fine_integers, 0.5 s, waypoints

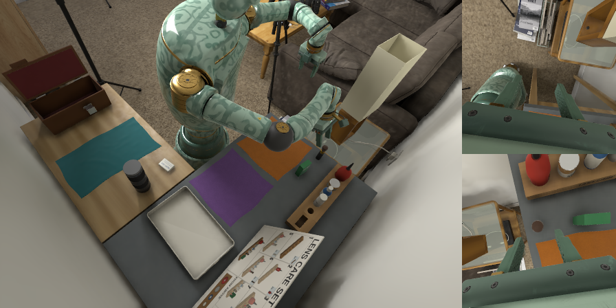R 580 -35 120, 31 -14 -94, -40 -91 0, 55. L 422 281 178, 5 9 -99, 89 -45 0, 60. Base. Camera 394 -741 935, -15 51 -85, 93 37 6
57958,-3519,11990,29577,-6254,5256,5454,42184,28119,17768,-26331,-16129,-1423,5995,0,0,0

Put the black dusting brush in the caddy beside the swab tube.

60323,-4523,4152,29579,-6264,5352,4054,42186,28113,17770,-26328,-16124,-1426,5995,4,-2,3
